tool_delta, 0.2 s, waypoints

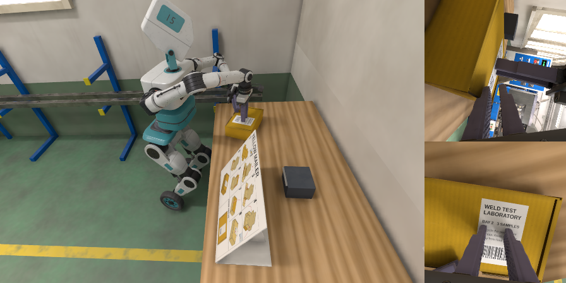R 135 736 1047, 1 100 0, -43 0 -90, 30. L 101 729 1131, 6 19 -98, 33 -93 -16, 14. Base. Camera 820, -4 65 76, 100 7 0

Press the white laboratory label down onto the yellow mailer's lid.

R472500503500499500500 L503497502501500499501 B500500500
